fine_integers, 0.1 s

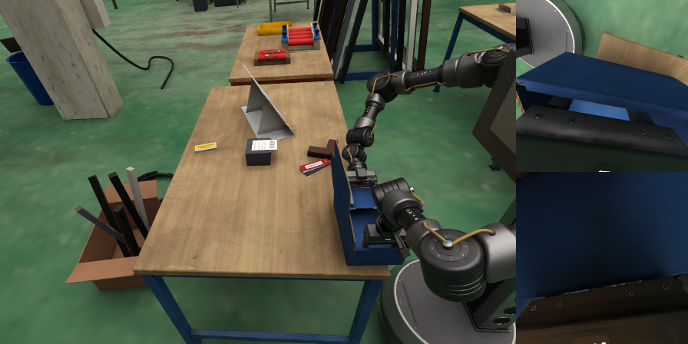R 456 -58 869, -2 97 -22, -100 -3 0, 79. L 431 85 796, 0 -9 -100, 100 3 0, 79. Base. Camera 713 655 1633, 11 -75 -65, -99 -7 -9
45594,-5826,86917,-13957,13597,11094,7913,43126,8459,79556,21392,22066,-984,7902,0,0,0

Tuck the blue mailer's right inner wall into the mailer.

45750,-5844,85808,-14991,14713,10218,7911,43140,8380,78581,21422,21942,-1103,7906,6,1,0
